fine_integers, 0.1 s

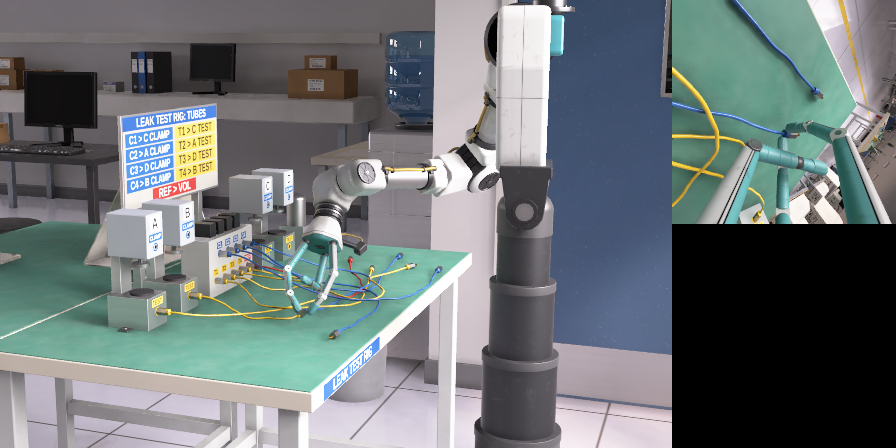R 417 -20 33, 7 67 -74, 8 74 67, 38, tips 0 53 154, 10 4 199, -11 4 199. Base. Camera -22 1854 562, 20 -96 -18, -98 -20 0
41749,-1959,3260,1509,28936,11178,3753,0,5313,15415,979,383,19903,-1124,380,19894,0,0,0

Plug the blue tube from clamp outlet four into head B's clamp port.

41698,-1881,4263,1498,28943,11204,2264,0,5308,15414,328,254,19719,-493,259,19713,3,0,0
